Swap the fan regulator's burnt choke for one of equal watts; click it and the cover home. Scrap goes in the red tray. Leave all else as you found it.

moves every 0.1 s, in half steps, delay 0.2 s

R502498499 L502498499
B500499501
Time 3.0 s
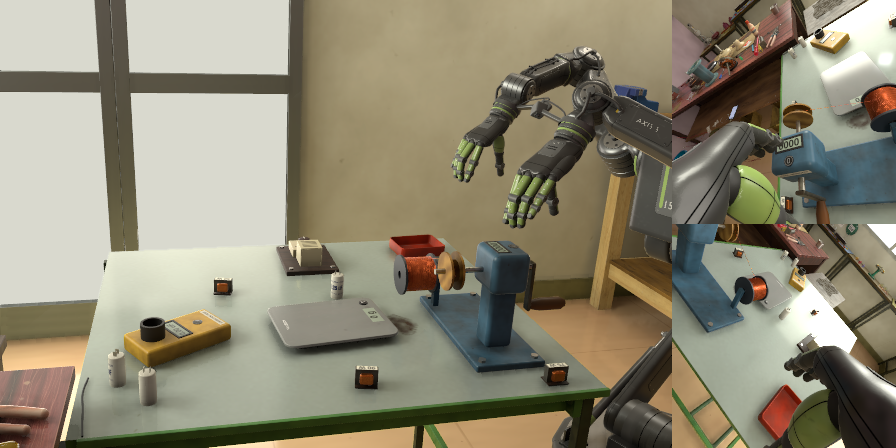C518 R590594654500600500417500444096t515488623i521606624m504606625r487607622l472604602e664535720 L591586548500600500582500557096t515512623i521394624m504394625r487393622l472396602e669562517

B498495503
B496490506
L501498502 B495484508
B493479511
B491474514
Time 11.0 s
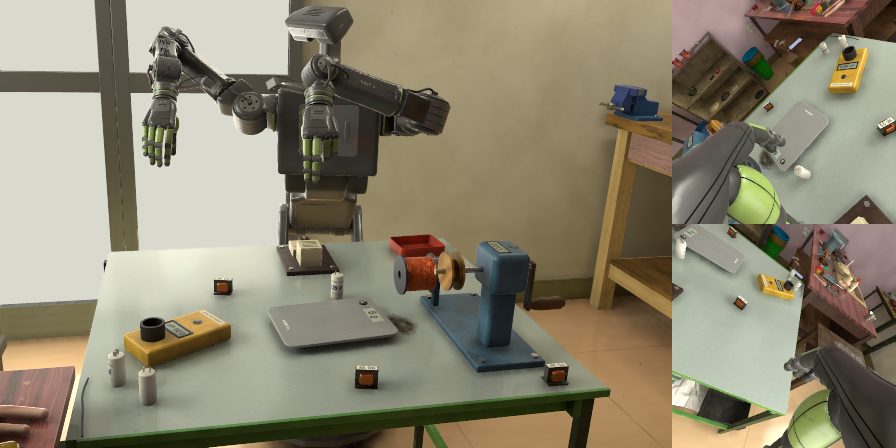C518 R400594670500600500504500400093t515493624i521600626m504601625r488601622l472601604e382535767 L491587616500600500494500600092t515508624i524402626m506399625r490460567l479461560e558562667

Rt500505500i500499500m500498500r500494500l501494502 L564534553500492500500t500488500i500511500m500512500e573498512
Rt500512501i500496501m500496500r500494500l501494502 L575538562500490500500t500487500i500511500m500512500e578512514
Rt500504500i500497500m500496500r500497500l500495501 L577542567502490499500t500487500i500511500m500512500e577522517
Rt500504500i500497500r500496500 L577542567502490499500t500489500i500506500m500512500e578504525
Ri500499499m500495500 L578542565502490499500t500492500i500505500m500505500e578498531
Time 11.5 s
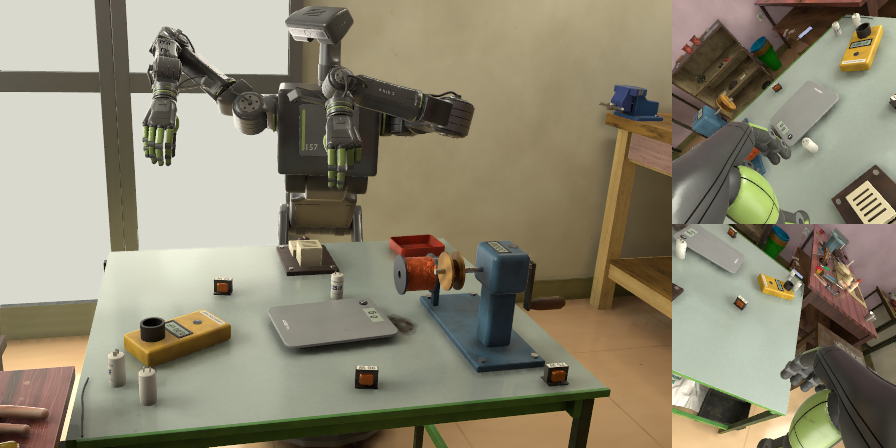C518 R400594670500600500504500400066t515509625i521588626m504590625r488588622l473589609e382535767 L507596630500600499486501599053t515488624i524420626m506418625r490460566l479461560e577565670

Rt500503500m500499500 L576542564502490499500t500498500i500504500m500505500e578488538
Rt501520498i500490500m500495500 L571540561502490499500t500498500e567492537
Rt500504500i500497500m500498500 L555528547t500494499i500505499m500505499r500500499l500500499
Rt500495500i500499500m500499500 L535518531501496497500t500498500i500501500m500501500r499500500l500501500
Ri500504500 L517510513
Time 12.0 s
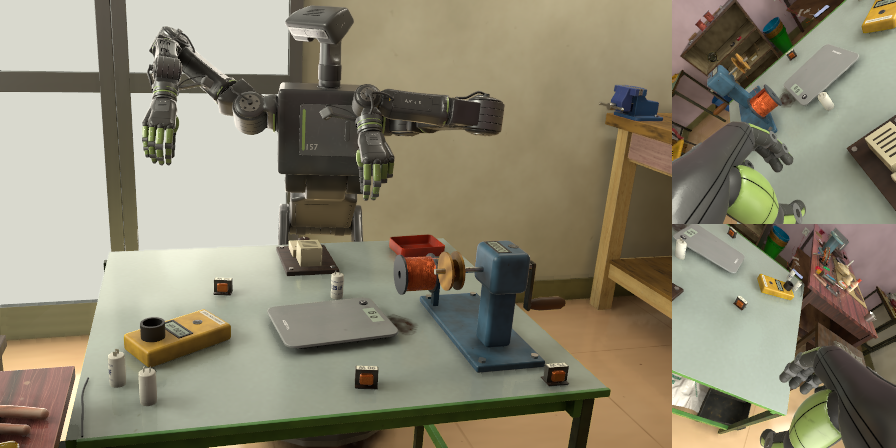C518 R400594670500600500504500400048t516520624i521582626m504584625r488586622l473588609e382535767 L525606647500600499478501598037t515480624i524427625m506427625r490460566l479461560e596564679

Ri500502500m500501500
hold
L502498499r501500500l500499500
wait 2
R504498501 L504498499
R504496501
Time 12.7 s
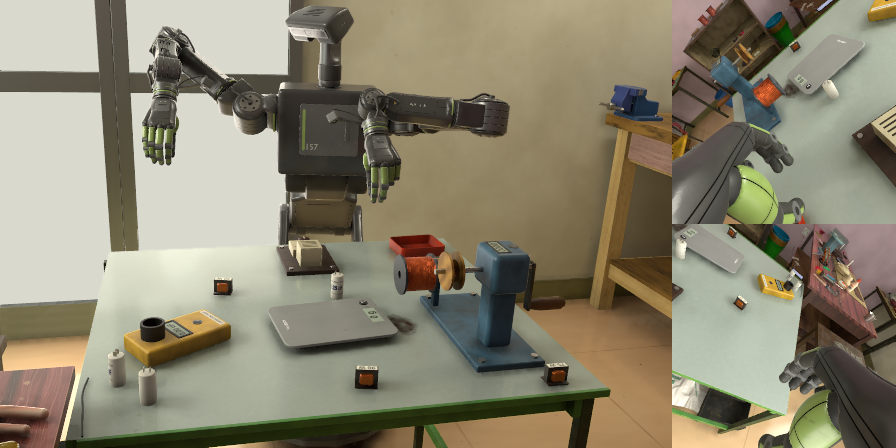C518 R400594670500600500504500400061t515509625i521585626m504585625r488586622l473588609e382535767 L527607649502600500477500597037t515479624i524427626m506427625r490460566l478461560e597565680

hold
hold
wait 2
R503500497
R503502495499498498500
R501504491499494496500e483522493
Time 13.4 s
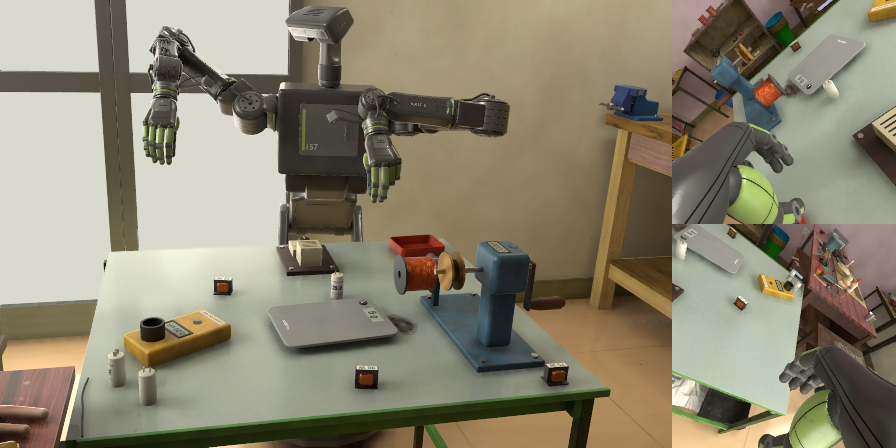C518 R400594670500600500504500400061t515509625i521585626m504585625r488586622l473588609e382535767 L528607648502600500477500597037t515479624i524427626m506427625r490460566l478461560e597565680

R503508489501492496500e477530487
R503512484501490496500e473534482
R504514480500488494500e469538476
R509518476499484492500e465546471
R512522473499482492500e465554465
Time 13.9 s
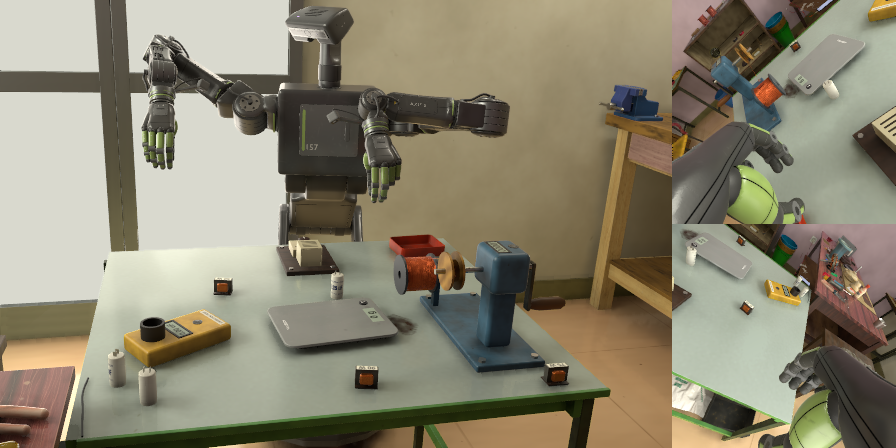C518 R401597667505600500512500401061t515509625i521585626m504585625r488586622l473588609e376543763 L528607648502600500477500597037t515479624i524427626m506427625r490460566l478461560e597565680

R517526469499478492500e465560457
R522528465499476492500e467564450
R529532461499474492500e469568443
R537532458499470492500e475570430
R546534455499466492500e481570422
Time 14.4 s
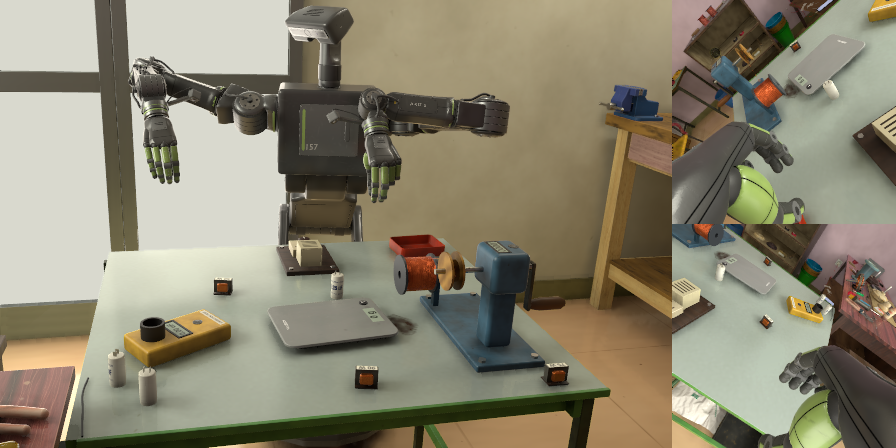C518 R406605658513599502533498406061t515509625i521585626m504585625r488586622l473588609e367559751 L528607648502600500477500597037t515479624i524427626m506427625r490460566l478461560e598565680

R555536455498464494500e488570418
R563534456496462495500
R574532455496460495500
R581530457497458497500e516562400
R588526461496458499500e525548401
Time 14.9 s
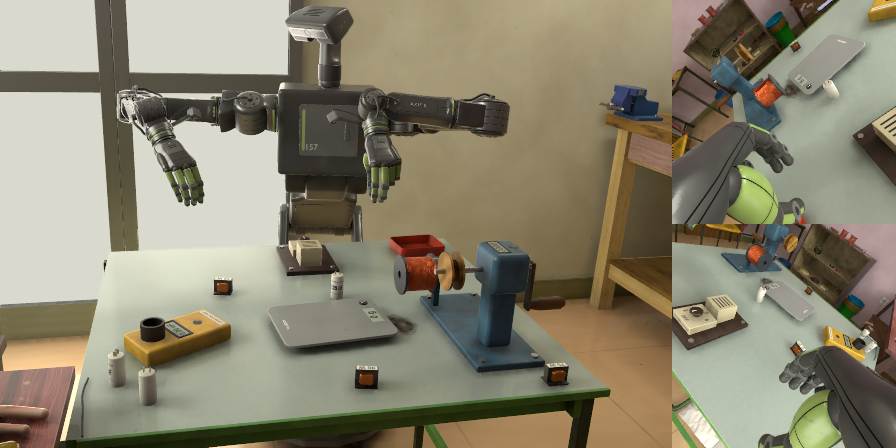C518 R421615646518598506563494422061t515509625i521585626m504585625r488586622l473588609e365578727 L528607648502600500477500597037t515479624i524427626m506427625r490460566l478461560e598565680

R594522465494456500500e533540403
R598520470494456500500e542538404
R601516475494456502500e549530406
R601510480493456504500e555522410
R599508487491456505500e559520417
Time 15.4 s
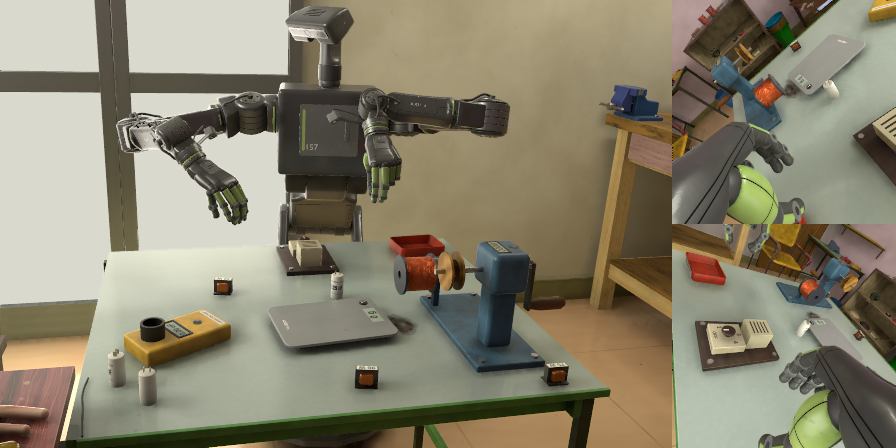C518 R447621636514599509589491455061t515509625i521585626m504585625r488586622l473588609e375589701 L528607648502600500477500597037t515479624i524427626m506427625r490460566l478461560e598565680

R594504492491458505500e562514425
R589502496491460505500e562504431
R584500500491464505500e560498440
R577500502491466505500e555496450
R567498505491470505500
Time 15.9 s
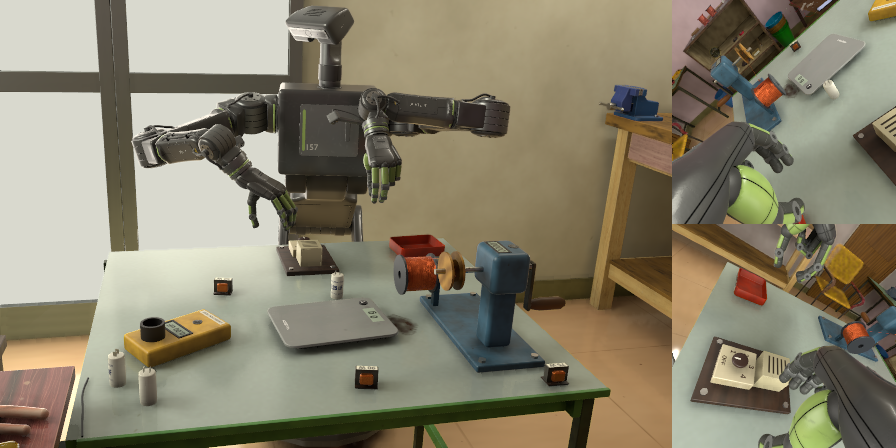C518 R471623634506600506600494493061t515509625i521585626m504585625r488586622l473588609e392592680 L528607648502600500477500597037t515479624i524427626m506427625r490460566l478461560e597565680

R557498507493474504500
R549498507493478504500
R538498507495482504500
R527496506497486503500
R516496505496492501500 L501498502
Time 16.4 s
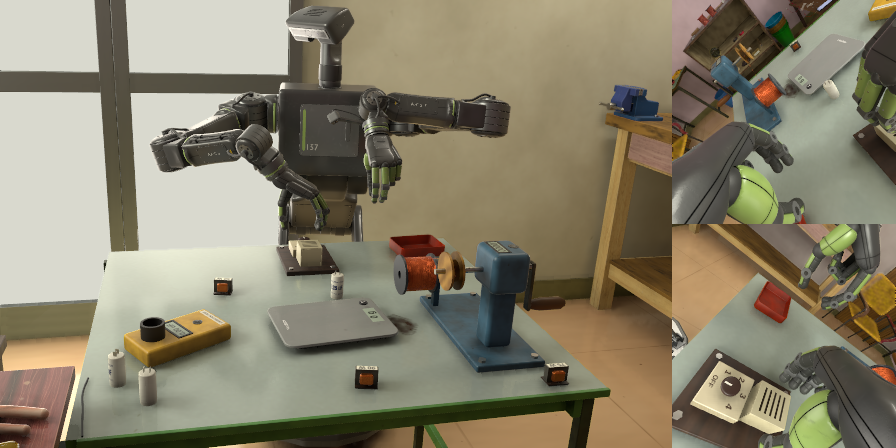C518 R486623635501600500599499517061t515509625i521585626m504585625r488586622l473588609e404591671 L528607648501600500477500597037t515479624i524427626m506427625r490460566l478461560e597565680

R508498504
hold
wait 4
R499498503
hold
R499498503e499490498
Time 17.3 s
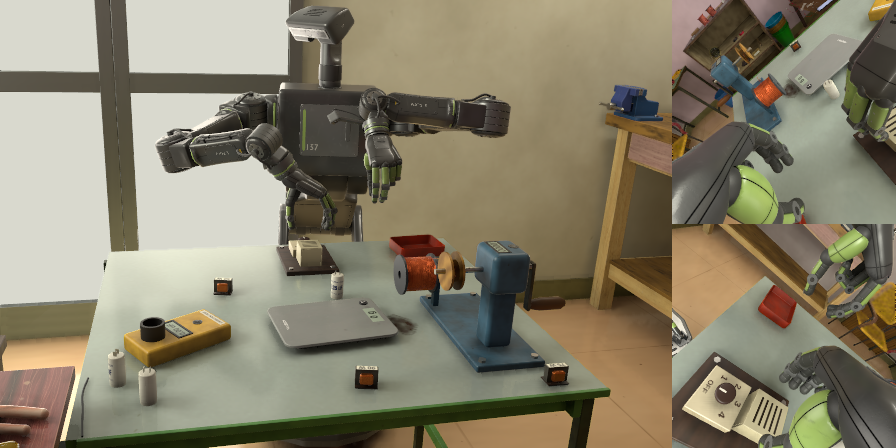C518 R488623635500600499598500520061t515509625i521585626m504585625r488586622l473588609e406591670 L528607648501600500477500597037t515479624i524427626m506427625r490460566l478461560e598565680

Re499490498
hold
R500500500
R500514500
R501530497501498502500
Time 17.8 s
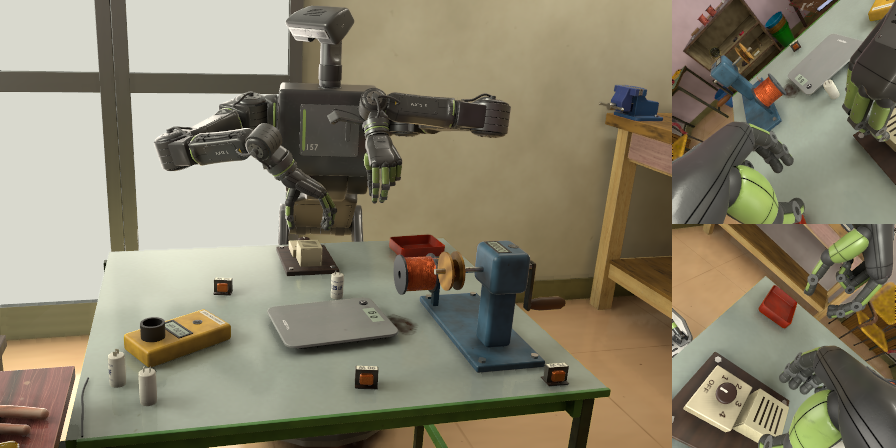C518 R488623635500600499598500520061t515509625i521585626m504585625r488586622l473588609e406590670 L528607648501600500477500597037t515479624i524427626m506427625r490460566l478461560e598565680

R503550497503498501500
R504560494r500497500l500497500
R501556497t500509500i500496500m500497500
R500540500t500502500i500497500
R499520503t500513499i500493500m500496500
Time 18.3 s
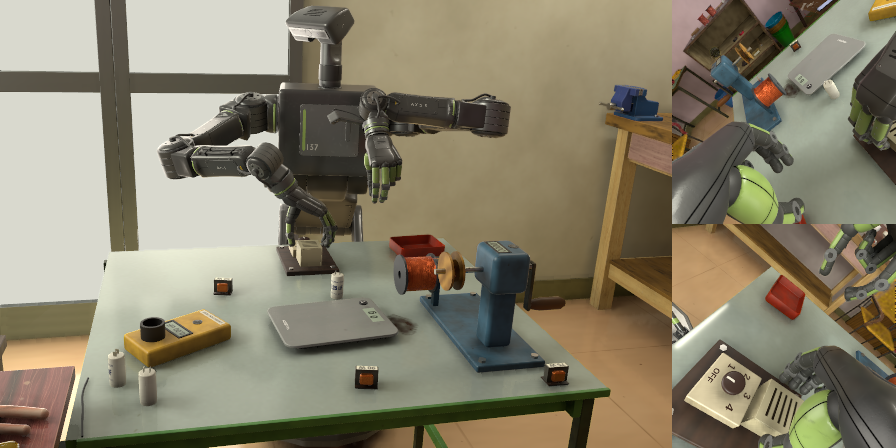C518 R489636634500600500598500521059t515510625i521584626m504585625r488584622l473585609e407596671 L528607648501600500477500597037t515479624i524427626m506427625r490460566l478461560e598565680

Rt500498500i500499500m500499500
Ri500501500
Rt500498500i500500499m500495500r500495500l500494500
Rt500499500i500499500
Ri500499500m500495500r500495500l500494500
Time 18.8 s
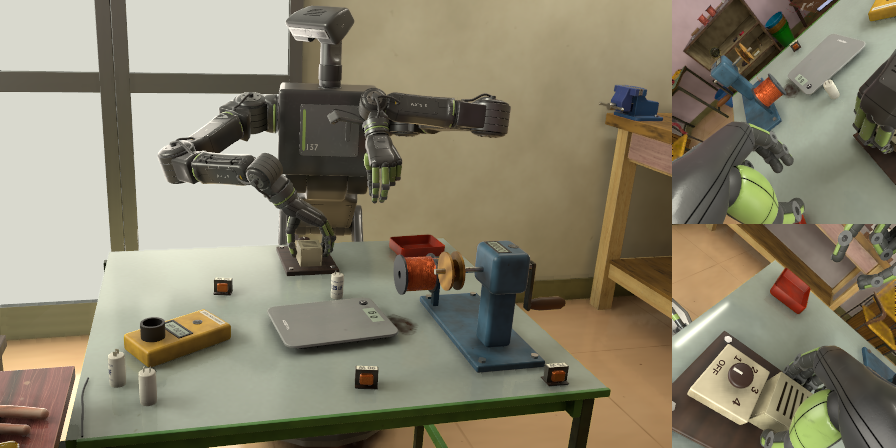C518 R488639634500600500598500521053t515513625i521581625m504581625r488582622l473583609e407598671 L528607648501600500477500597037t515479624i524427626m506427625r490460566l478461560e598565680

Rt501515498i500492500m500496499r500498500
Rt502532492i500483497m500492497r500496499
Rt504543485i499477495m500488496r500494499
R501496502r500493499
R501488502t504542484i499475494m500484496l500496500
R501476502i500474494
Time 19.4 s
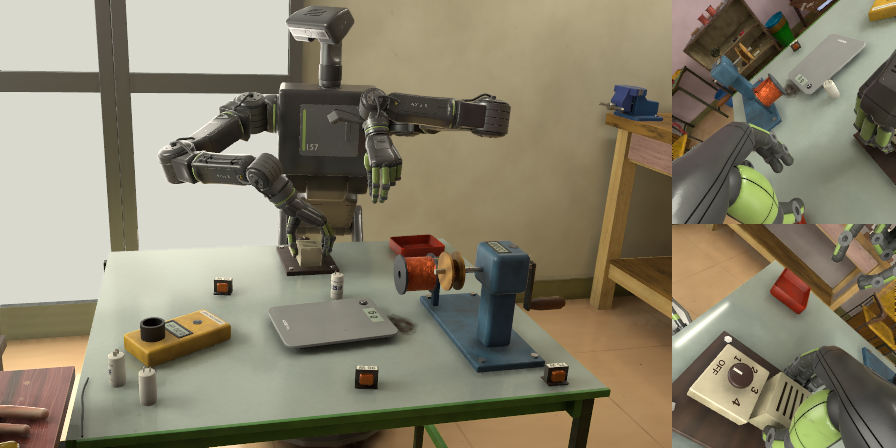C518 R488639634500600500598500522045t515519624i521578625m504579625r487579622l472577609e407598671 L528607648501600500477500597037t515479624i524427626m506427625r490460566l478461560e598565680

R501466502r501493499
R501462502r501493499
R499452503501500502500
R501440502
R501448502
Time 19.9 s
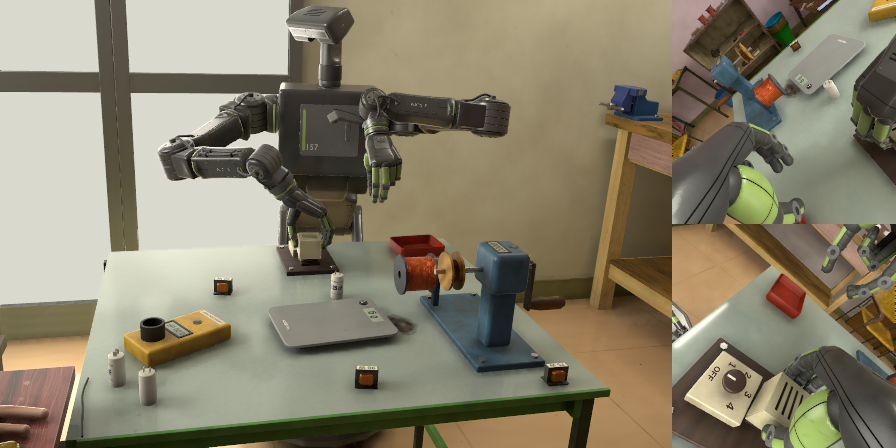C518 R488632634500600500598500521044t517519624i522578625m503577625r488577621l472574609e407594670 L528607648501600500477500597037t515479624i524427626m506427625r490460566l478461560e597565680

R501464502e501478496
R499482503
Rt501543484m501486497
hold
hold
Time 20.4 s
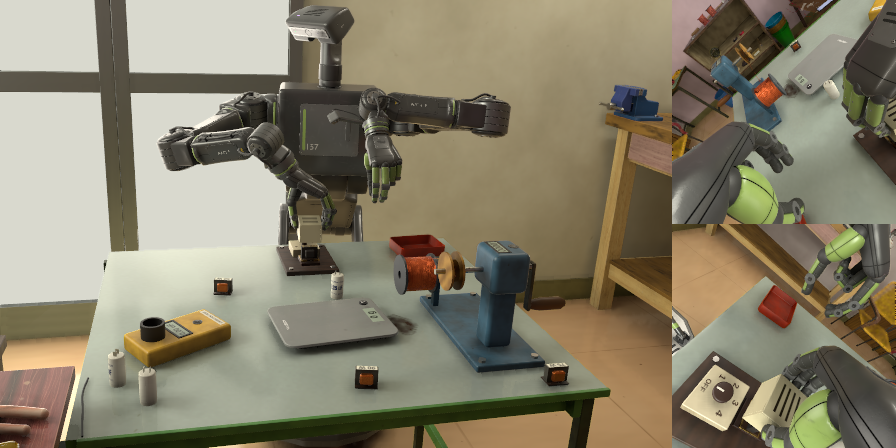C518 R488623634499600500598501521044t517519624i522578625m503577625r488577621l472574609e407589669 L528607648501600500477500597037t515479624i524427626m506427625r490460566l478461560e598565680

R487498500 L486504496
R472496499 L469510489
R444496497 L440522478
R423496496 L419530470499500503500
R408496494 L407534465e413514459
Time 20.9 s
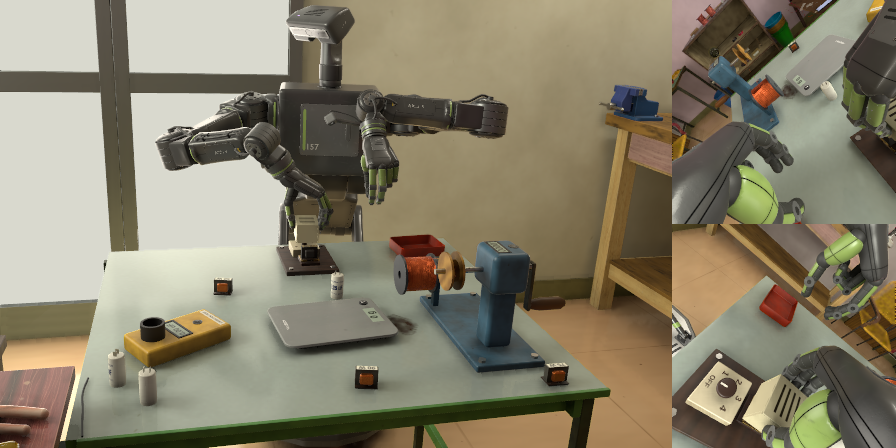C518 R484622634499600500598501521044t516519624i522578625m504578625r488577622l472574609e403590671 L524609646501600500477500597037t515479624i524427626m506427625r490460566l478461560e591566676

R403494494 L402538465e408514463
R401496494 L404536464e401518469
R403494494 L414532467e413518478
R403496494 L435526475
R408494494e468488530 L461514483
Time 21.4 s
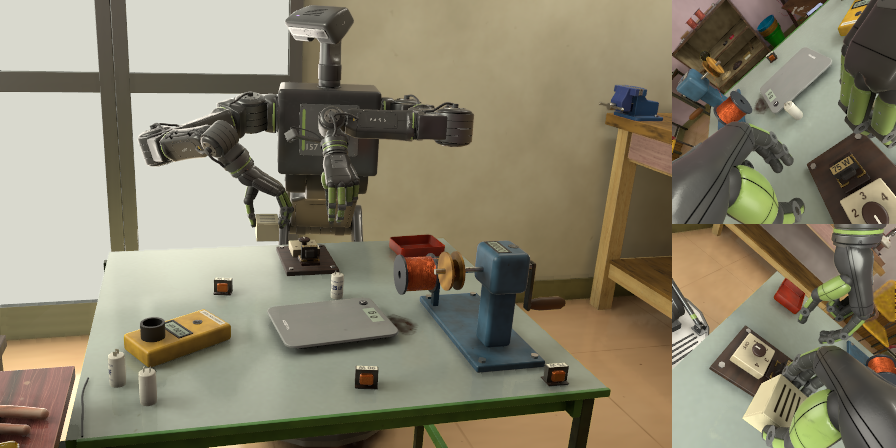C518 R459622632500600500598500521044t516519624i522578625m504578625r488577622l472574609e390589681 L498619636501600500477500597037t515479624i524427626m506427625r490460566l478461560e566570667

R410494494e471488528 L483506493
R418494495e478488522
R440496497e486494515
R464496499
R483496499
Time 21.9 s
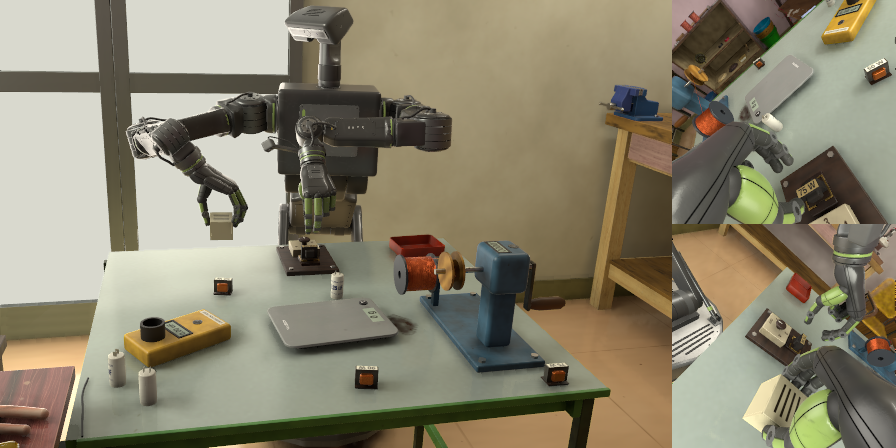C518 R434621630500600500598500521044t516519624i522578625m504578625r488577622l472574609e383587688 L490623633501600500477500597037t515479624i524427626m506427625r490460566l478461560e561572666

R496498501
hold
hold
hold
hold
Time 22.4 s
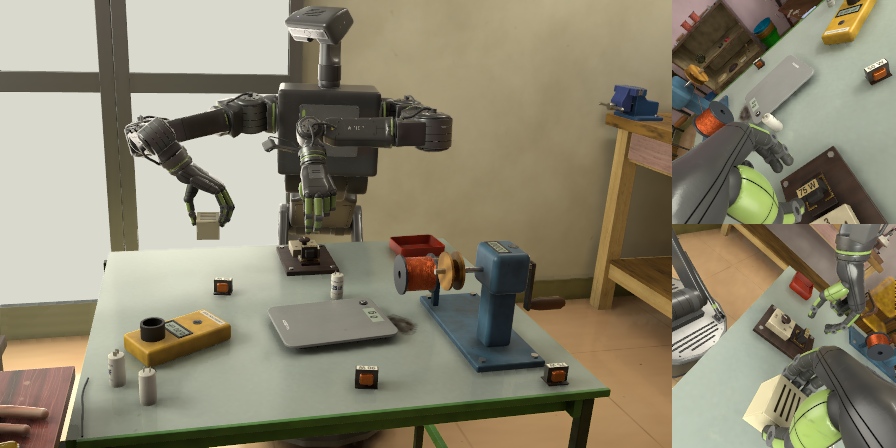C518 R431621629499600500598501521044t516519624i522578625m504578625r488577622l472574609e383587688 L490623633500600500477500597037t515479624i524427626m506427625r490460566l478461560e561572666

L501496504
R504496501
hold
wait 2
L501514502
L500530500
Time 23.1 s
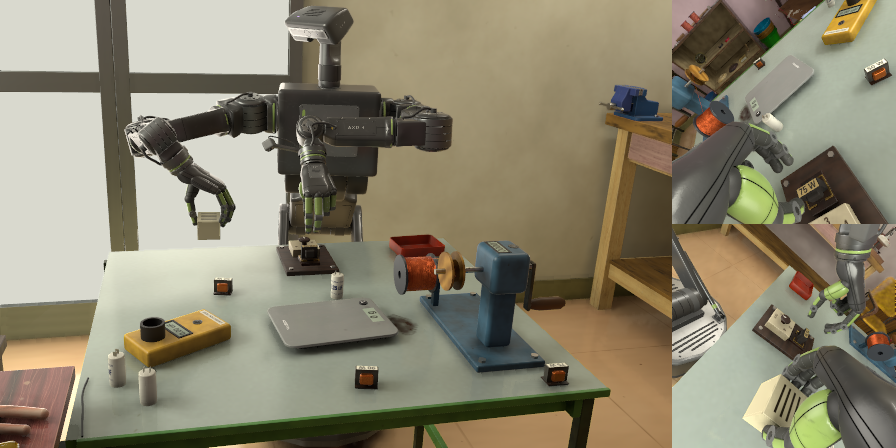C518 R431621629499600500598501521044t516519624i522578625m504578625r488577622l472574609e383587688 L490622633500600500477500597037t515479624i524427626m506427625r490460566l478461560e561572666

L502550499
L502558499501498502500i500501500
L502554499t500492499i500505499m500504499r500500499l501500499
L502538499500500500500t500497500i500503500m500503500r499500500l501500500
L503518501t501489498i499505499m500505499r500500499l500500499
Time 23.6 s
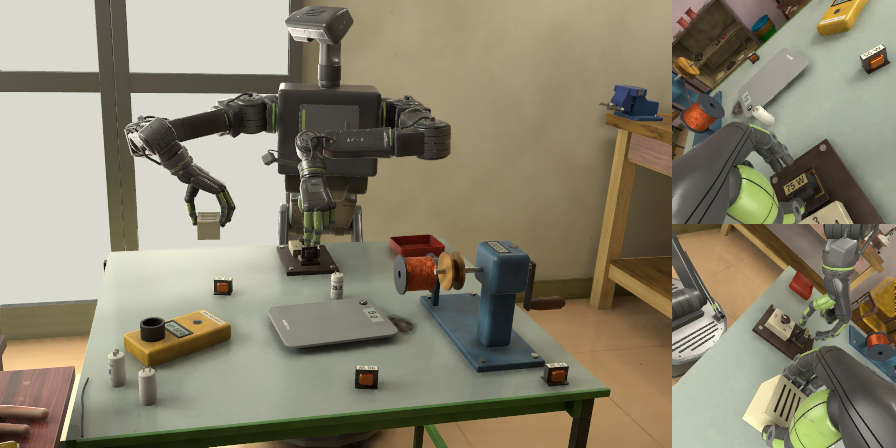C518 R431621629499600500598501521044t516519624i522578625m504578625r488577622l472574609e383587688 L490634633500600500477500597036t515479624i524428626m506427625r490460566l478461560e561579665

Lt500502500i500499500m500500501r500500501l500501500
Lm500499500
Li500503501m500504501
Li500504501m500505500
Li500505500
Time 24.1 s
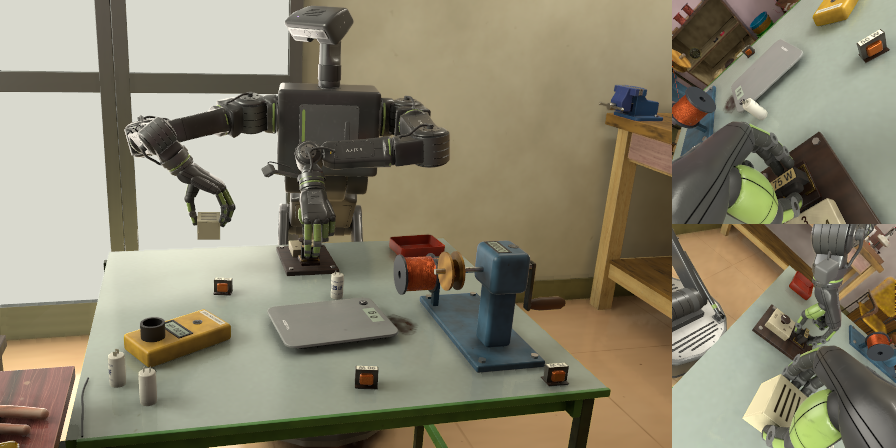C518 R431621629499600500598501521044t516519624i522578625m504578625r488577622l472574609e383587688 L490638632500600500477500597030t515475624i524430625m506430625r490460566l479461559e560581666

Li500507500m500501500
Lt500499500i500502499m500501499l500499500
Rt501543483i498474493m502486496 Lt501489498i499507498m500506498r500500498l500499499
Lt502474492i498514495m500513494r500500497l501499498
Lt504462484i497521492m499519491l501500497
Lt505461482i497522491m499520490r500500497l501500497
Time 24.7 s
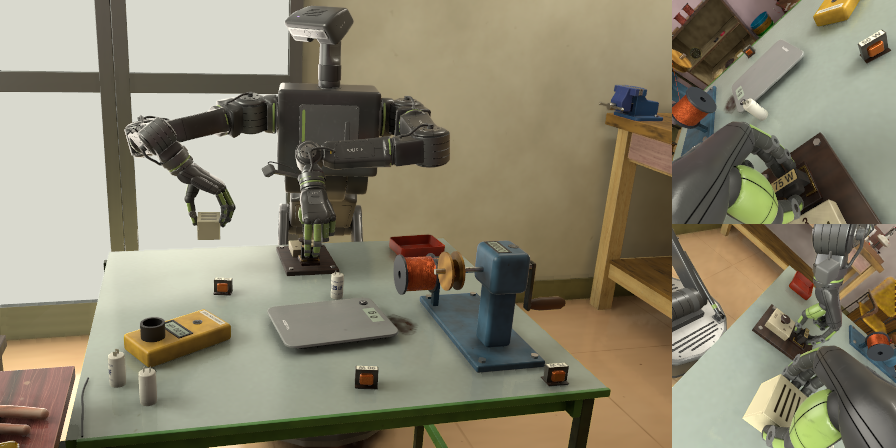C518 R431621629499600500598501521044t515519624i521578625m504578625r488577622l472574609e383587688 L491638632500600500477500597023t515473624i524436626m506435625r490460565l479461559e560581666

L501488504t505461482i496523491m499521490r500500497
L501476504r500500497l500500498e502480499
L501464502i497524490r500500497l500500498
L502458499t505460481r500500497l500500498
L503460501
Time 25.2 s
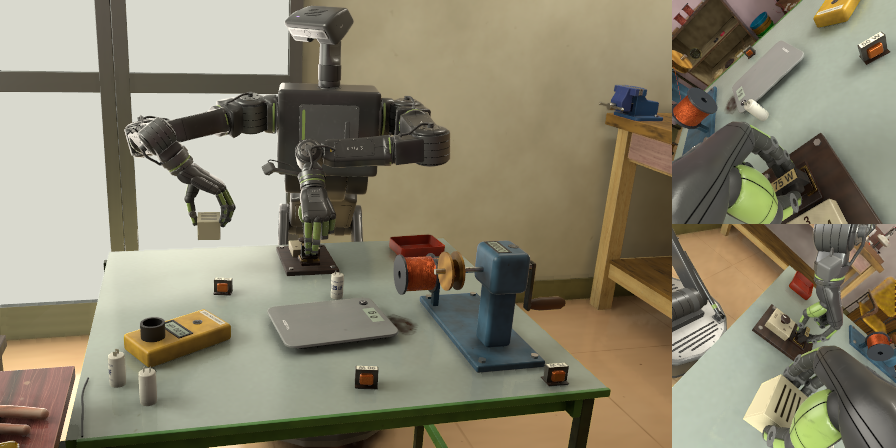C518 R431621629499600500598501521044t515519624i520578625m505578625r488577622l472574609e383586688 L490635633500600500477500597020t516472624i521437625m508437624r490460561l479460555e561578665

L503466501t505459480i495520491r500499498l500499498
L501478502
hold
Lt507459480i494519492r499499499l500499499
hold
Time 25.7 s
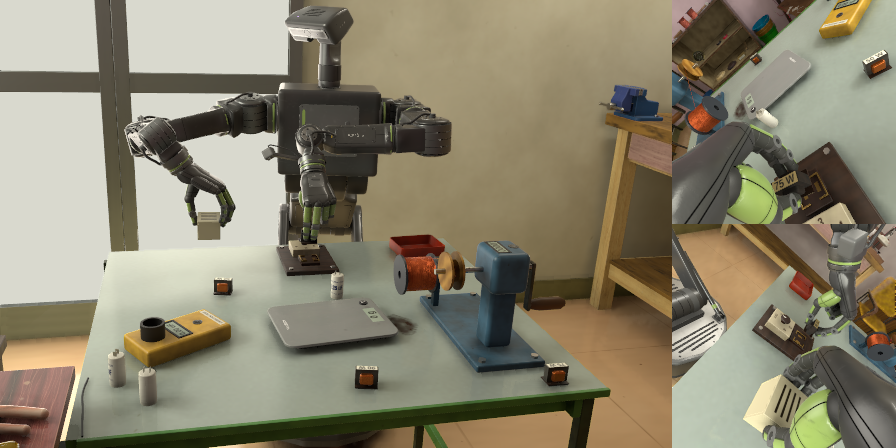C518 R431621629499600500598501521044t515519624i520578625m505578625r488577622l472574609e383587688 L490627632500600500477500597020t514473624i526439625m509437625r491459558l479460552e561574666

L503496501t507462482i496518493m496519491r499499499l500499499
L508486504500502500500t505469487i498516494m496515493r500499499
L515478508500508500500t504475491i499513496m497512495
L531484517500518500500t503479493i499512496m499510496r500499499
L548494524500528500500t502481494i499510497m500508497r500499499
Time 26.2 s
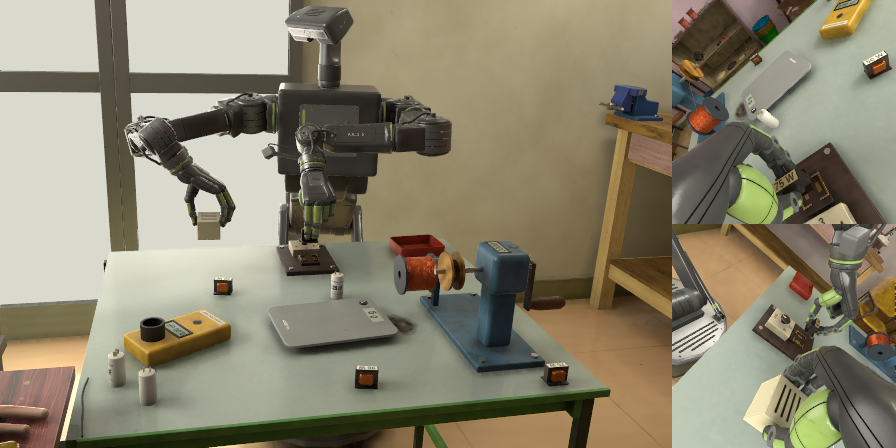C518 R431621629499600500598501521044t515519624i520578625m505578625r488577622l472574609e383587688 L491626633500600500478500598020t516472624i523437625m506437625r490458557l478458551e563573666

L559500527501534502500t501483495i499510497m500507497
L564504529501538502500t500485496i499509497e596500530
L562504530500538500500t500486496m500506498e592496535
L561502531500538500500i499508497
L560502529500536500500t501486496i499507498m500505498
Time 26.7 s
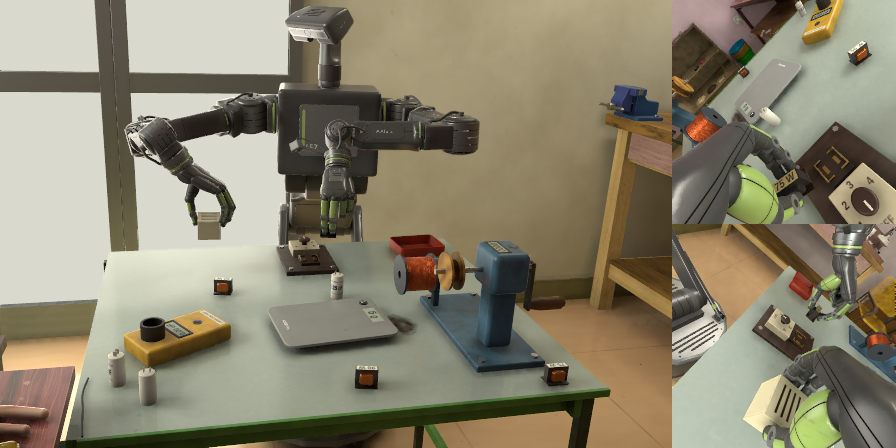C518 R431621629499600500598501521044t515519624i520578625m505578625r488577622l472574609e383587688 L505625639500600500507500600021t517474624i524437626m506437625r490457556l478458551e586573672

R501496502 L562502530500536500500t501487497
L562504530500536500500i499507498
L562504530501538502500
L562504528501538502500t500487497e574502572
Re500492500 L562502528500538500500e564496574
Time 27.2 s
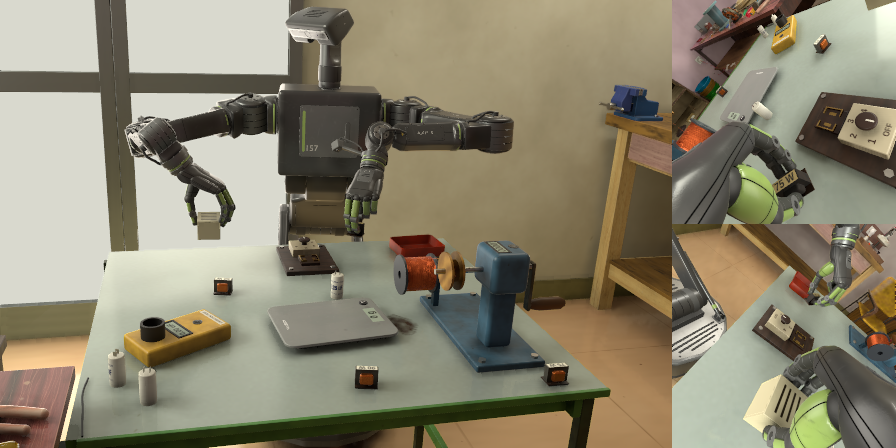C518 R431621629499600500598501521044t515519624i520578625m505578625r488577622l472574609e383587688 L521627647500600500540500591022t516474624i524437625m507437625r490457556l478458551e608575688

L562502528500536500500i499506498
L562506530502536499500
L562502528500538500500
Rt503543483i500474494m500486497 L562504528500538500500
L560504529500538500500
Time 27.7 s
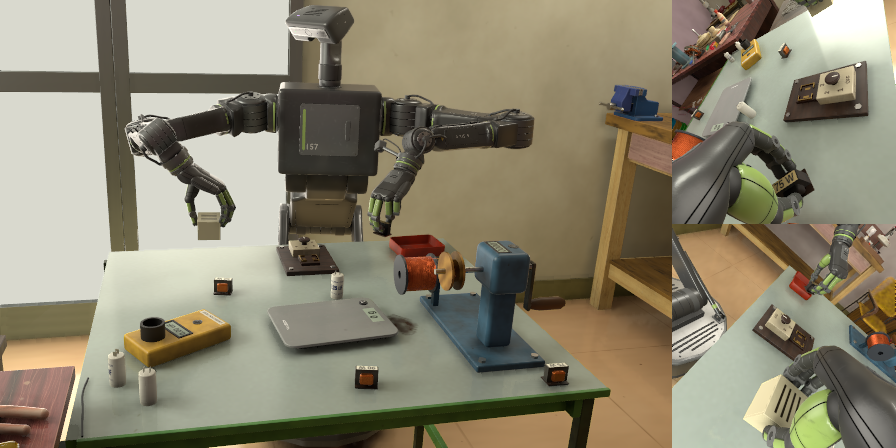C518 R431621629499600500598501521044t515519624i520578625m505578625r488577622l472574609e383586688 L537628655500600500569500572022t516474624i524437625m507437625r490457556l478458551e623575708

L560502529500538500500
R501498502 L559502527499536498500
L555502526499534498500
L540502520500526500500
L525500513500516500500
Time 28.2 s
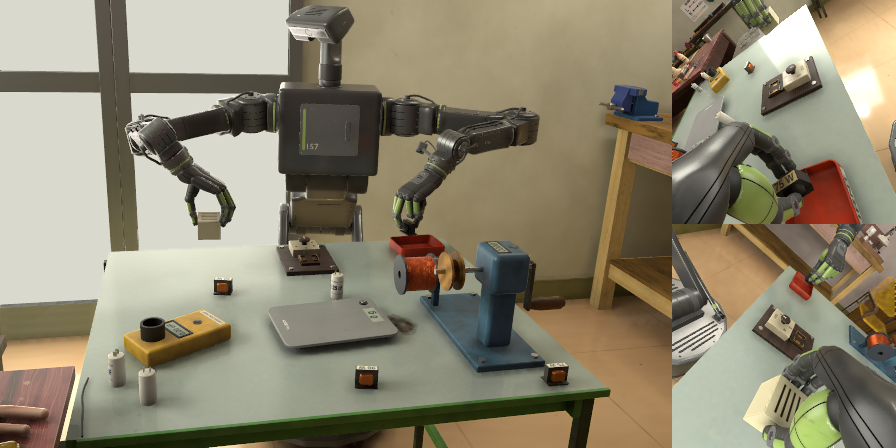C518 R431621629499600500598501521044t515519624i522578625m504578625r488577622l472574609e383586688 L554630662500600500589500545022t516474624i524437625m507437625r490457556l478458551e629577724

L513500506500508500500
L503498503
hold
hold
hold
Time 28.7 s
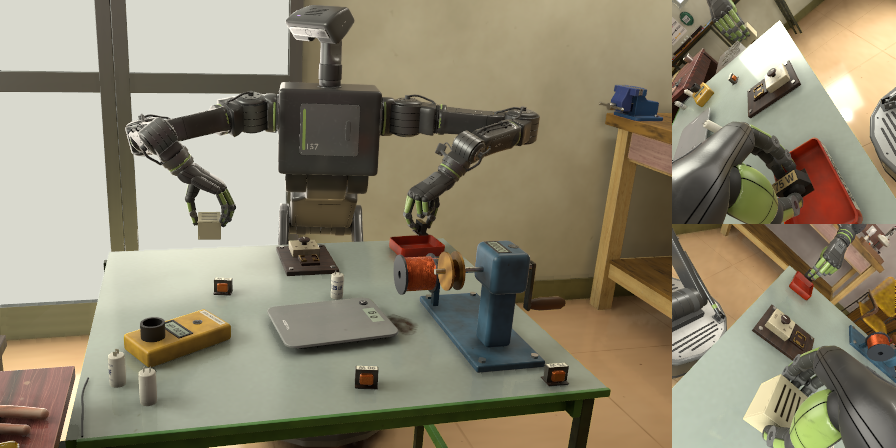C518 R431621629499600500598501521044t515519624i522578625m504578625r488577622l472574609e383586688 L559630665500600500594500535022t516474624i524437625m507437625r490457556l478458551e630577727

hold
L498500501
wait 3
L501508504
L502520506499500498500
L502536508
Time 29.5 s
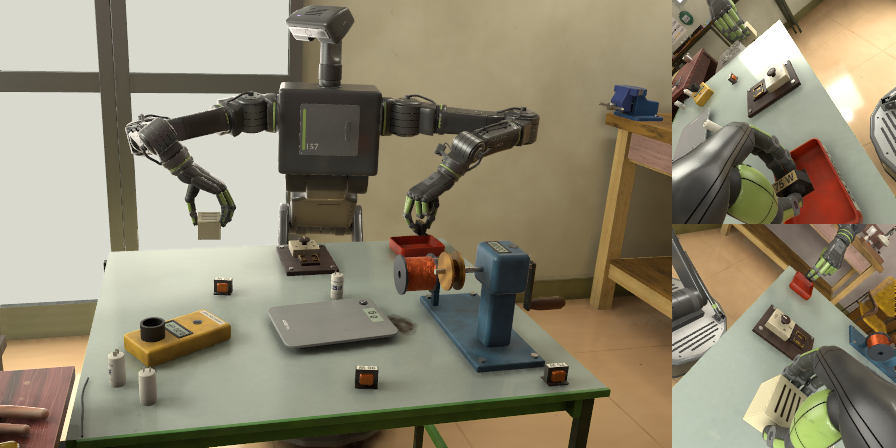C518 R431621629499600500598501521044t515519624i522578625m504578625r488577622l472574609e383586688 L558631664500600500594500535022t516474624i524437625m507437625r490457556l478458551e630577727

L502546506
L501540504498502501500
L501524502
L500510500
hold
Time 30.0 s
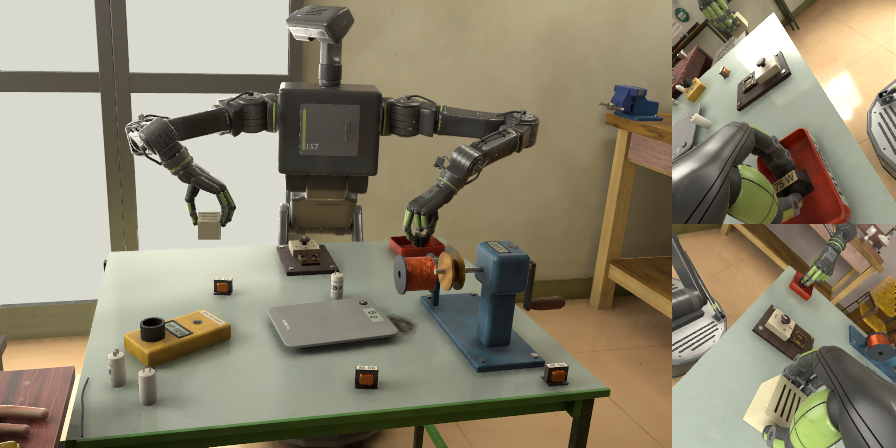C518 R431621629499600500598501521044t515519624i522578625m504578625r488577622l472574609e383586688 L559641665500600500594500535022t516474624i524437625m507437625r490457556l478458551e630580727

Rt504543483 L499498503
hold
Lt500490498i500504499m499504499
L501500502t500497500i500501500m500501500
Lt500501500i500499500m500499500
Lt500503500i500497500m500497500
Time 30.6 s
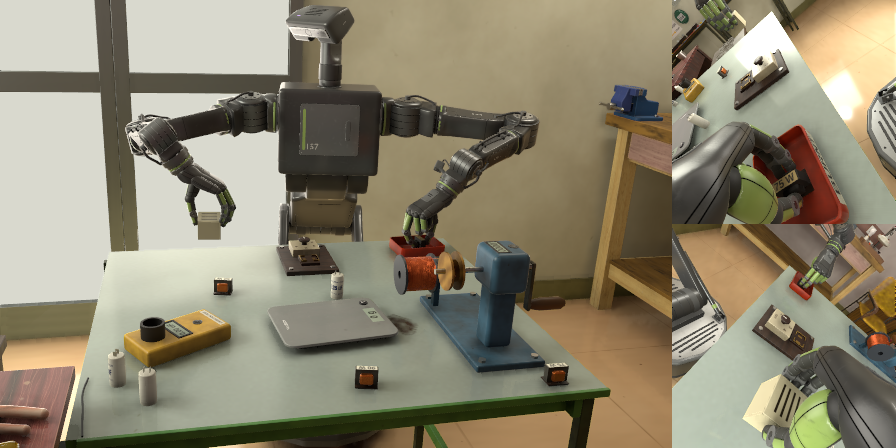C518 R431621629499600500598501521044t516519624i522578625m504578625r488577622l472574609e383586688 L559642665500600499594500535022t516474624i524437625m506437625r490457556l478458551e630580727

L501496502t500505500i500495500m500495500
L500486500t500507500i500491500m500491500r500500503l500502504
L500470500t500503500m500493500r500501504l500501503
L501448502i500496500r500502507l501502506
L501432502m500499500r500501504
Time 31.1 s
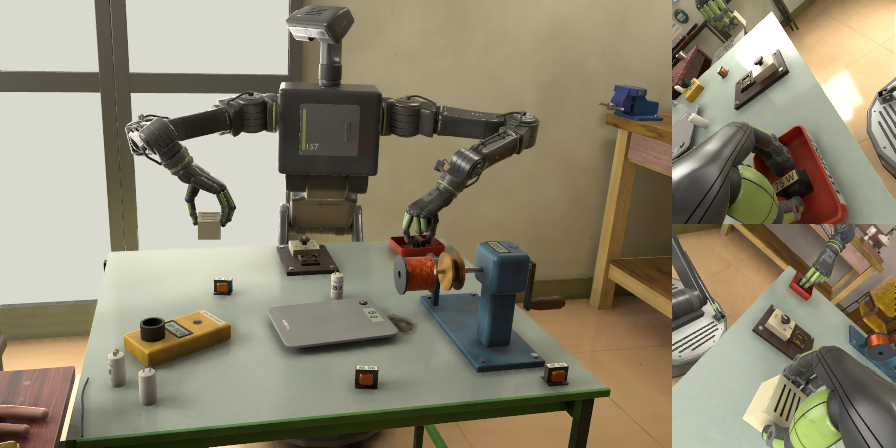C518 R431621629499600500598501521044t516519624i522578625m504578625r488577622l472574609e383586688 L559640665500600499594500535036t515480624i524429626m506429625r490457557l478459553e630579727

L499440503r500499504l500500503
L499460503r500500502l500500502
L501482502r500500502l500500502
hold
L500498500r500501501
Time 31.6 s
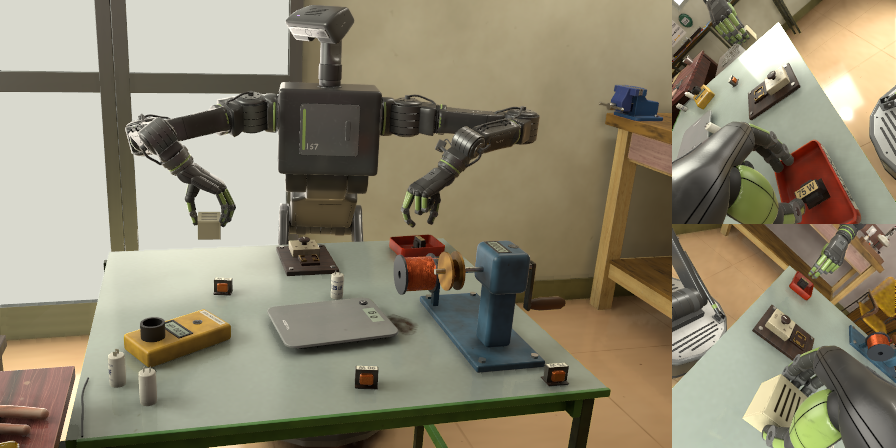C518 R431621629499600500598501521044t516519624i522578625m504578625r488577622l472574609e383586688 L559627665500600499594500535038t515480624i524427626m506427625r490458564l478460558e630577728

Lr500501501
hold
Lr500500501 B498503496
Lr500500501 B495508489
B492515481
B489521473
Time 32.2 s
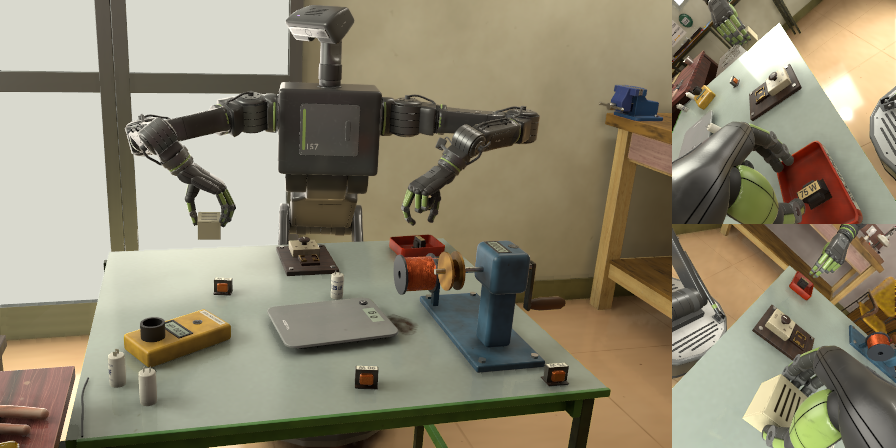C518 R431621630499600501598500521044t516519624i522578625m504578625r488577622l472574609e383586691 L558627665500600499594500534038t515480624i524427626m506427625r490460566l478461559e631577727

B486527465
B483532458
B480537451
B478542445
B476546439
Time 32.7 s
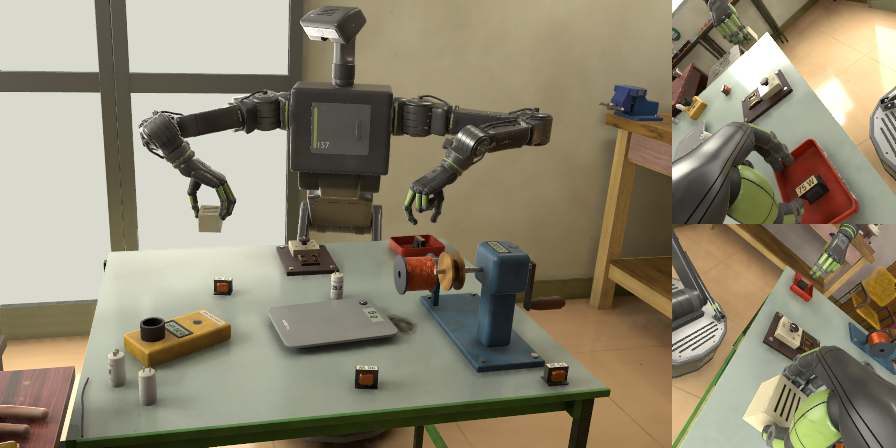C518 R430621647499600501600501508044t516519624i522578625m504578625r488577622l472574609e391586716 L561627666500600499598500522038t515480624i524427626m506427625r490460566l478461559e642577717

B475550434
B473555429
B472558426
B470561421
B470562420
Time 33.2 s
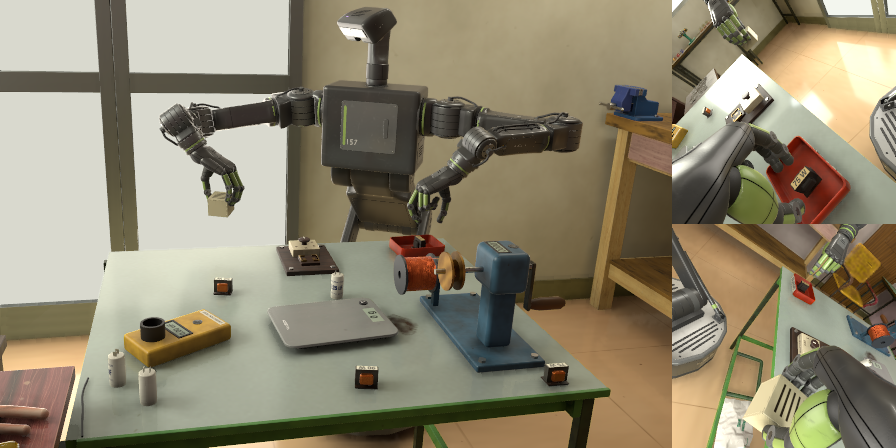C518 R433621680500600501599500484044t516519624i522578625m504578625r488577622l472574609e413586757 L565627666500600499600500498038t515480624i524427626m506427625r490460566l478461559e656577695

B470563418
B469564417
B469565416
B469565416
B470563419
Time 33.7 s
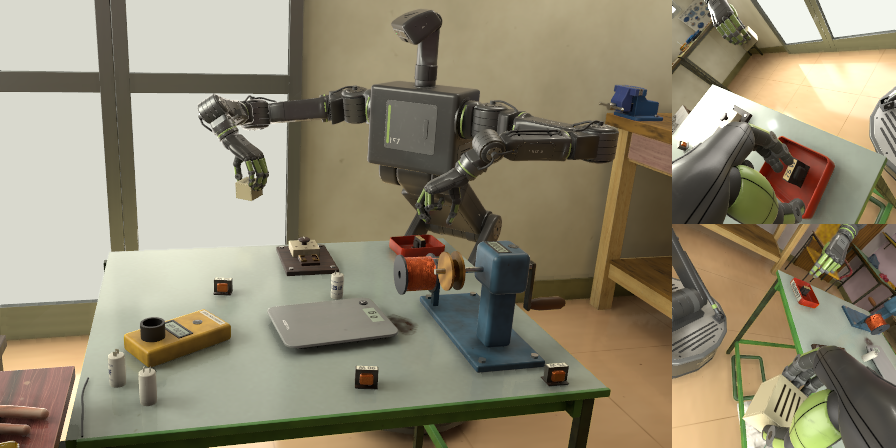C518 R449621718500600501589500455044t516519624i522578625m504578625r488577622l472574609e454586798 L570627665500600499594500467038t515480624i524427626m506427625r490460566l478461559e666577665

B470562420
B471558424
B472556427
B474553431
B475550435
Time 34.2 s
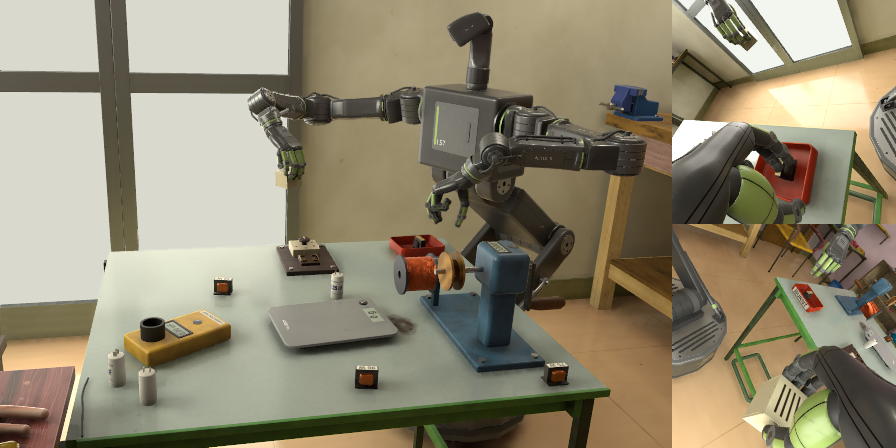C518 R476621749500600501572501430044t516519624i522578625m504578625r488577622l472574609e502586824 L576627663499600499580500441038t515480624i524427626m506427625r490460566l478461559e667577635

B477544442
B480539448
B482535454
B484529461
B487523469
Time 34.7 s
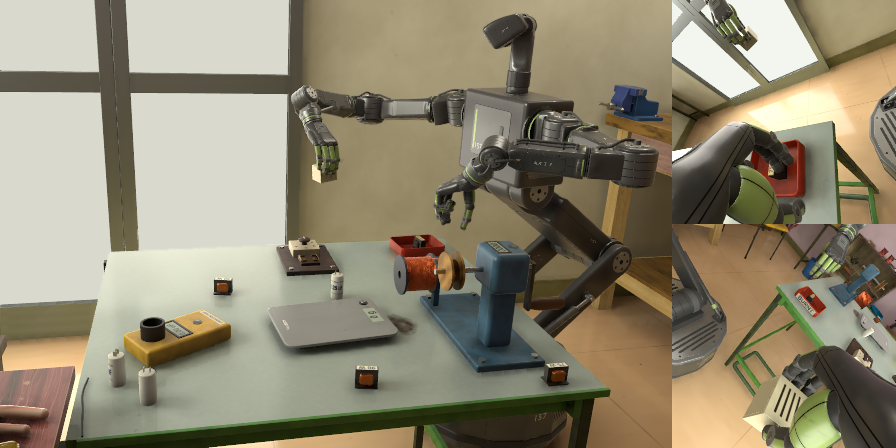C518 R500621767500600501554501416044t516519624i522578625m504578625r488577622l472574609e541586833 L578627660499600500565500424038t515480624i524427626m506427625r490460566l478461559e661577613

B491518477
L499498503 B494512484
B496506492
B497505494
B494513486
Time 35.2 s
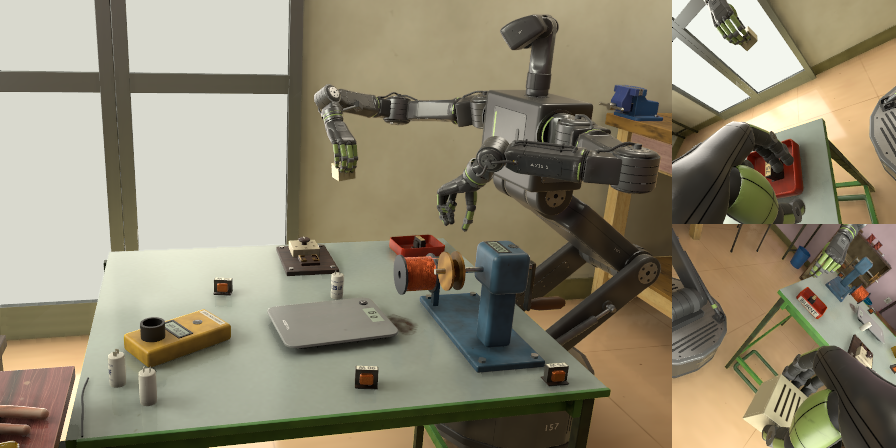C518 R512621772500600501546501411044t516519624i522578625m504578625r488577622l472574609e556586834 L579627658499600500558500418038t515480624i524427626m506427625r490460566l478461559e658577605

B488526471
B482539458
B478549449
B477554444
B477555443
